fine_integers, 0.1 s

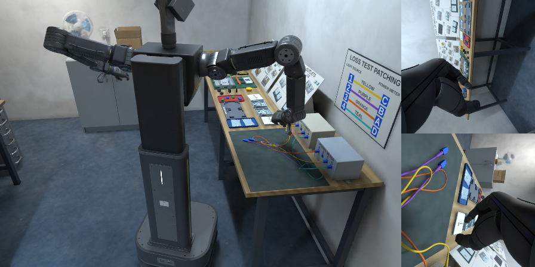R 183 -515 101, 65 -26 -72, 37 93 0, 14, tips 13 21 104, 13 58 106, 5 37 62, -8 34 55, -18 33 50. L 312 386 218, 70 18 -69, -25 97 0, 13, tips 12 -22 104, 13 -58 106, 5 -37 62, -8 -34 56, -18 -33 50. Base. Camera -1170 -445 836, 83 21 -52, 24 -97 -1
18258,-51467,10122,4520,23379,-1810,1398,1294,2073,10442,1263,5770,10569,549,3694,6198,-850,3369,5521,-1799,3285,5002,31182,38636,21831,-2955,23222,1235,1322,1212,-2158,10441,1273,-5806,10557,518,-3674,6182,-833,-3361,5556,-1791,-3289,4986,0,0,0

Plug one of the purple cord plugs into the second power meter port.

17387,-48302,10090,764,23723,-279,1397,1304,2041,10440,1282,5741,10566,545,3671,6187,-856,3387,5515,-1757,3258,4974,31184,38651,21821,-2956,23229,1233,1343,1226,-2172,10473,1261,-5810,10558,510,-3705,6188,-837,-3356,5546,-1769,-3283,4991,-3,0,1
